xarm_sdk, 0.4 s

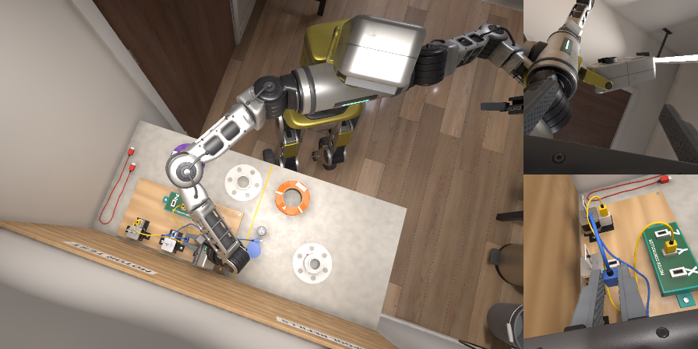R 363 -551 141, -42 -70 -58, -86 52 -1, 16. L 213 363 413, -11 -97 23, 33 19 93, 110. Base. Camera 423 -321 1187, -20 4 -98, 21 98 -1
right.set_servo_cartesian([362.6, -551.3, 141.1, -178.8, -54.8, -122.0])
right.set_gripper_position(121)
left.set_servo_cartesian([213.4, 362.7, 413.3, 76.0, 17.1, -10.4])
left.set_gripper_position(850)
base.move(0.0, 0.0, 0.0)

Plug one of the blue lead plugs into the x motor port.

right.set_servo_cartesian([361.5, -560.8, 106.3, -179.9, -56.0, -121.1])
right.set_gripper_position(1)
left.set_servo_cartesian([213.3, 362.9, 413.4, 76.0, 17.1, -10.5])
base.move(-0.1, 0.0, 0.0)
